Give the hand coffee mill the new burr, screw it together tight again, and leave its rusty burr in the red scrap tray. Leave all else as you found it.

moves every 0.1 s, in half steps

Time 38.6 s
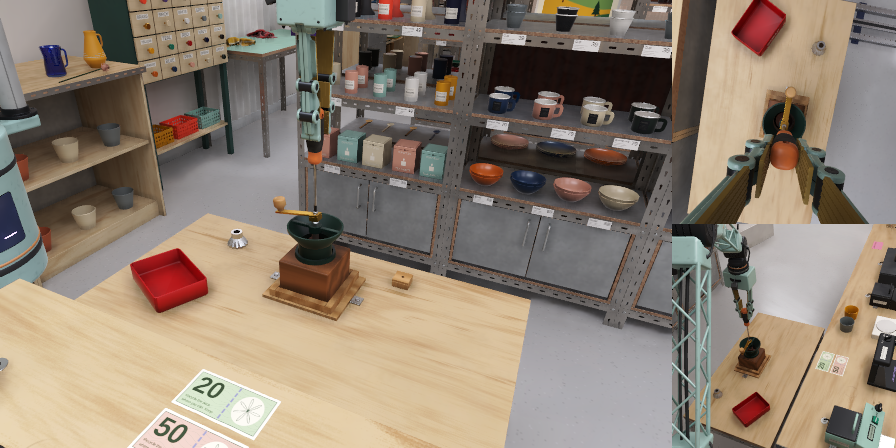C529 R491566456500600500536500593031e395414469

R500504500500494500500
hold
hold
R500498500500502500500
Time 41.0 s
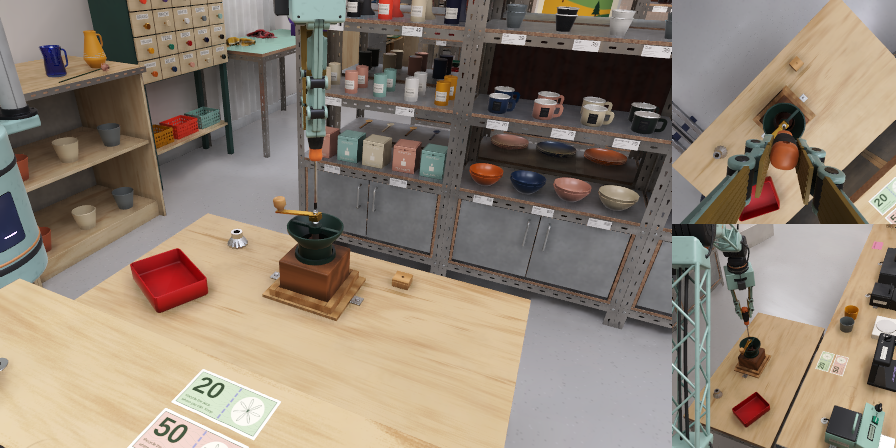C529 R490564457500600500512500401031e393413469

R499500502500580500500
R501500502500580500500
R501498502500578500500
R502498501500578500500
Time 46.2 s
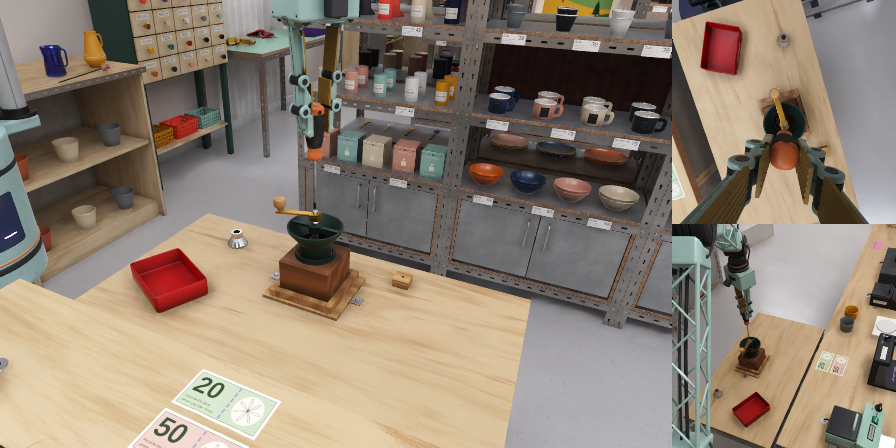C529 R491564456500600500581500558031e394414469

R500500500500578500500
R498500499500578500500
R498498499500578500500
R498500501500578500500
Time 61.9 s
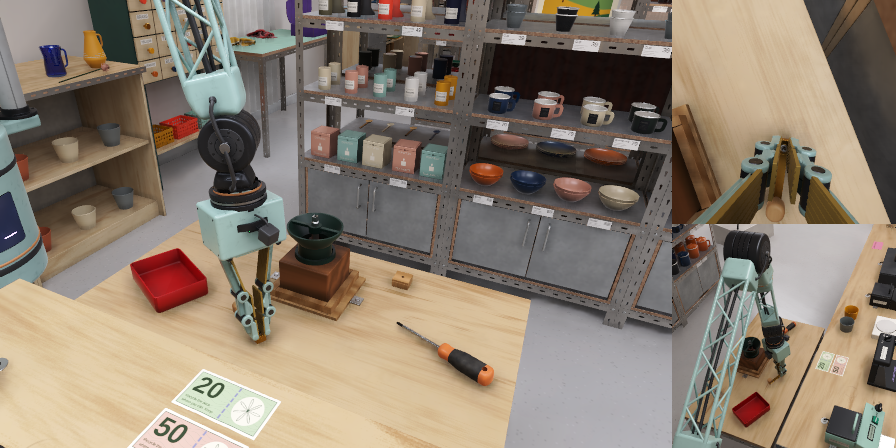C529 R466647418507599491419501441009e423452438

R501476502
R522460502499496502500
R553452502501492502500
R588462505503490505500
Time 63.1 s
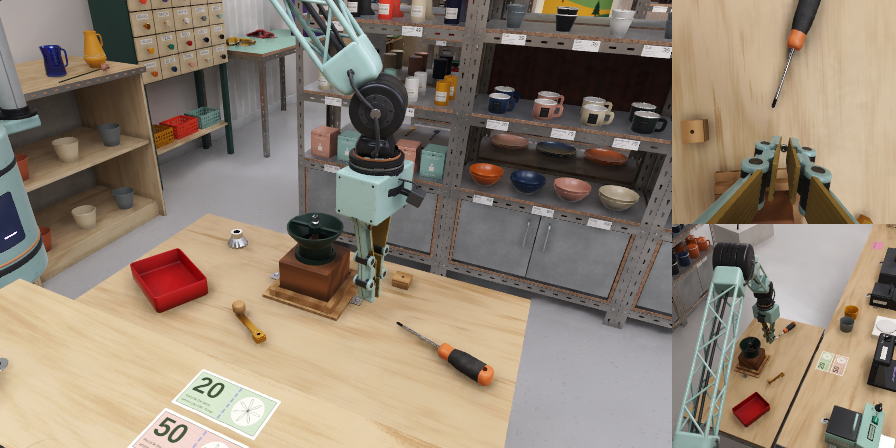C529 R519636434501600498444498417009e437467453

R565500604504480499500
R563502606504482499500
R560502599502486499500
R547512573502492499500
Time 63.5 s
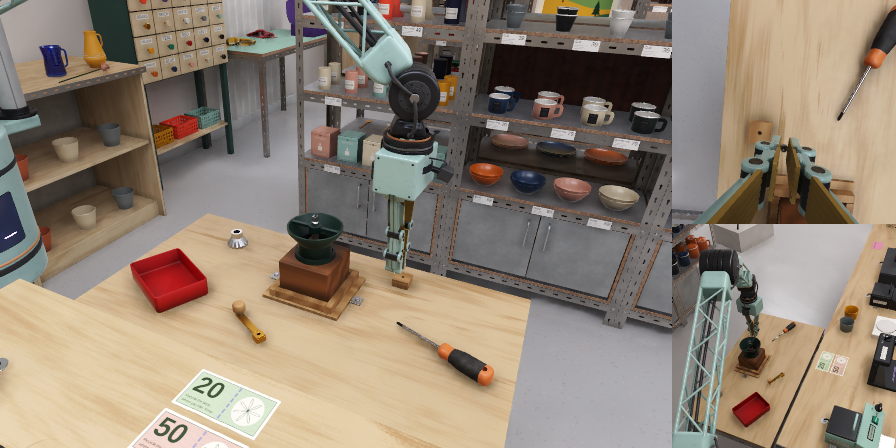C529 R533635456499600499455499411009e443476467

R530518541502494499500
R514516516
R503506503
hold
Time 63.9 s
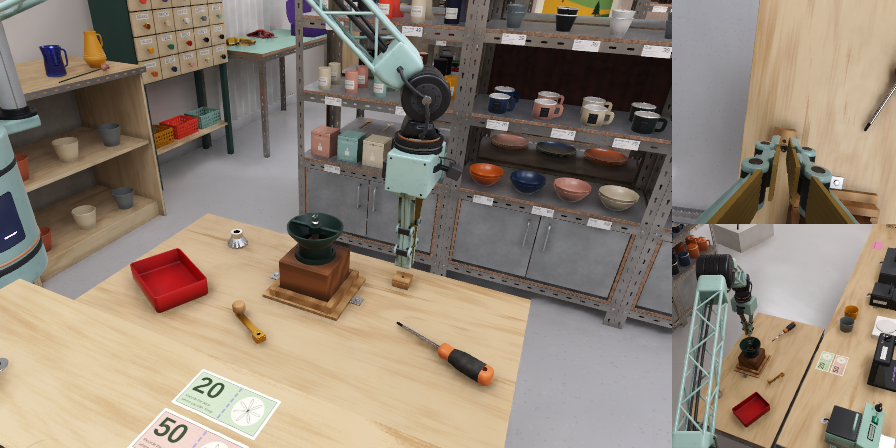C529 R538638462500600500457500409009e445480470

hold
hold
hold
R500514500
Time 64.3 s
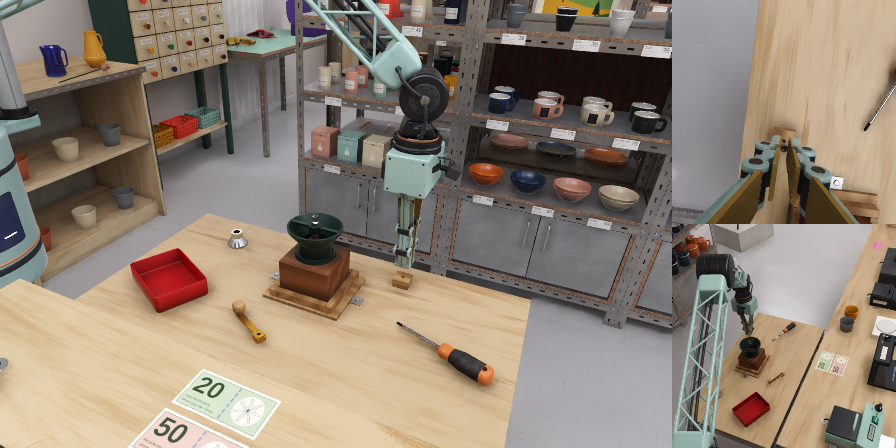C529 R538638462500600500457500410009e445480470

R499526502
R501526502
R500518500
R501514498
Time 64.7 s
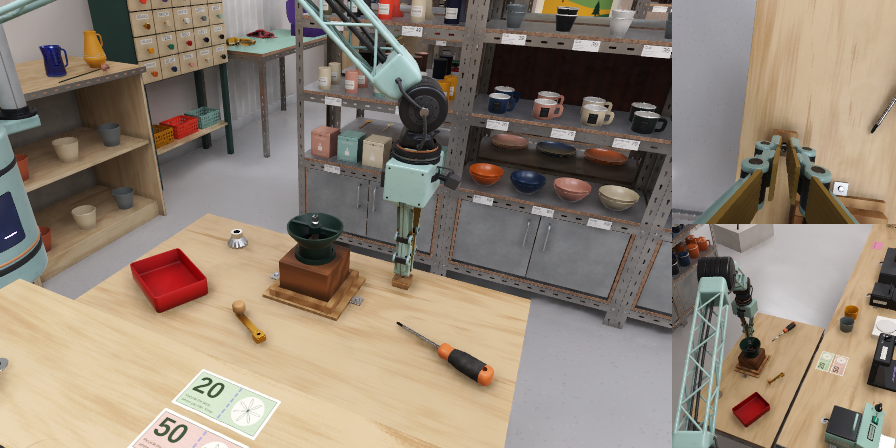C529 R538643462500600500457500410009e447483470

R500514500
R500508500
hold
R500500500
hold
R500500500500500500540
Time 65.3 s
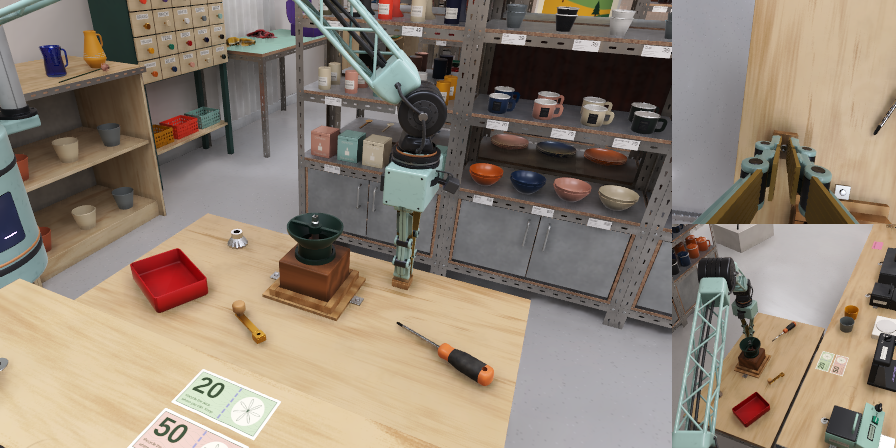C529 R538645462500600500457500410009e447485470

R500500500500500500540
R500500500500500500540
R500500500500500500539
hold
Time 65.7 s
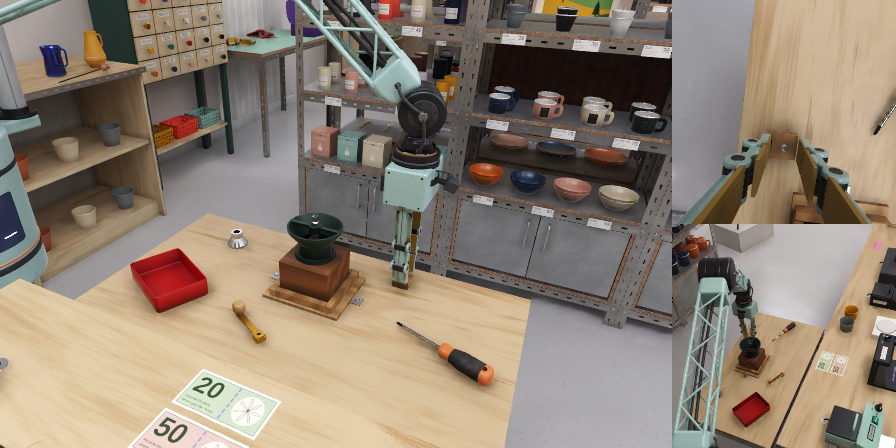C529 R538645462500600500457500410045e447485470

hold
R500496500
R500478500
R498454499
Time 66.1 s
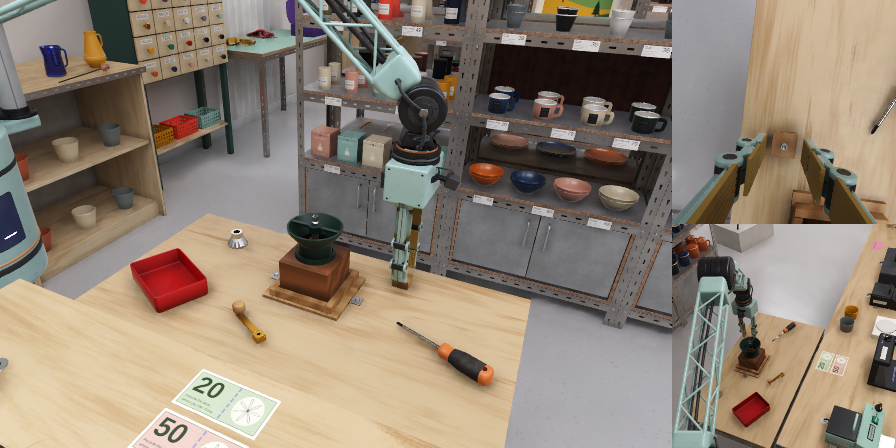C529 R538641462500600500457500410050e447483470

R484422498
R466400495500502500500
R446394494
R428402491
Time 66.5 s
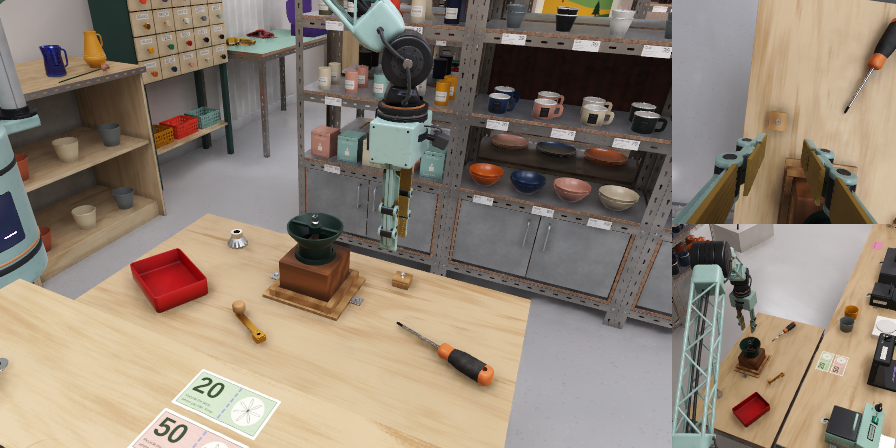C529 R529621461502600500457501410050e438464470

R414412489501502504500
R406416489
R404422489500502506500
R402428488500504506500
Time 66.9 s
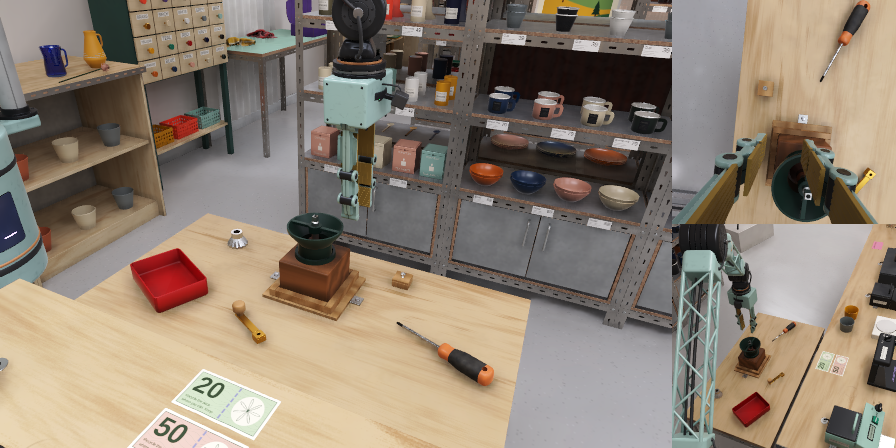C529 R508603459503600500455501411050e422441468

R396448487
R398478487
R434538493
R472584497
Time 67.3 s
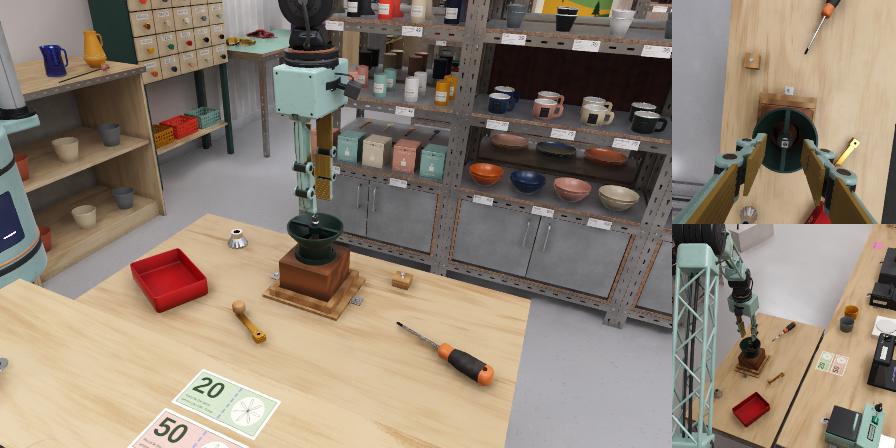C529 R491600457503600500454501411050e411429467

R496586499
R498552499
R498520501
R502512501500502500460
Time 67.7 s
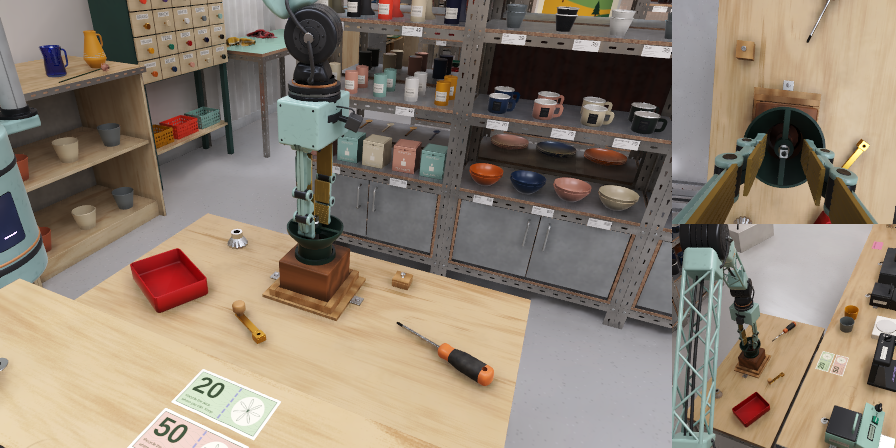C529 R491614457500600500454500411050e418436466

R500504500500500500460
R500500500500500500460
R500502500500500500460
R500500500500500500464
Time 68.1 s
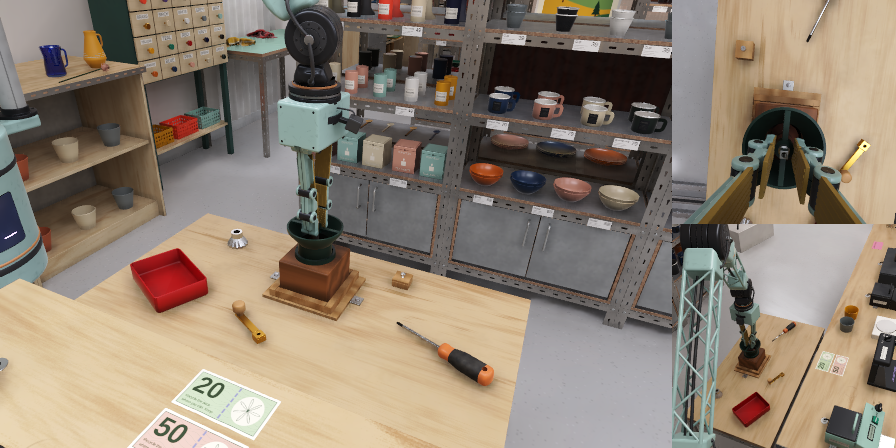C529 R491614457500600500454500411024e418437466

R500500500
hold
hold
R500484500
R500464500
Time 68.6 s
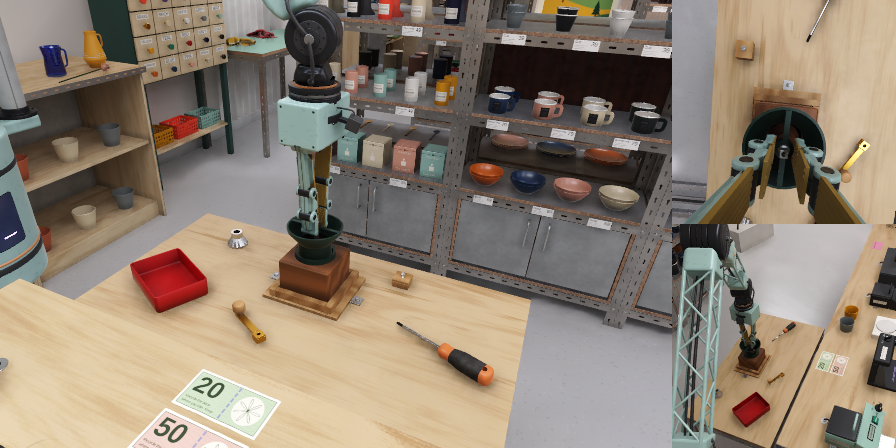C529 R491614457500600500454500411024e418436466

R500438500
R500422500
R500418500
R500416500
